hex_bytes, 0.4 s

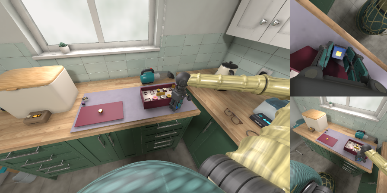R 221 539 486, 0 100 0, -84 0 -54, 43. Base. Head -20 42. Camera 582, 0 67 74, 100 0 0

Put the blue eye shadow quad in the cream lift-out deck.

7F77FE8158008008009E6800800800800800
